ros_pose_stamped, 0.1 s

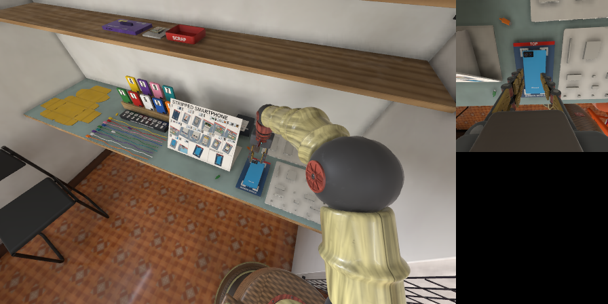R 536 362 925, 1 1 -100, 15 -99 -1, 41. Camera 41 234 1613, 52 31 -79, 52 -86 0
pose: {position: {x: 0.5356, y: 0.3619, z: 0.9253}, orientation: {x: -0.997, y: -0.073, z: -0.003, w: 0.007}}
gripper: {position: 0.0408}

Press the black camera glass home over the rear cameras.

pose: {position: {x: 0.5101, y: 0.3517, z: 0.9258}, orientation: {x: -0.997, y: -0.073, z: 0.001, w: 0.005}}
gripper: {position: 0.0807}
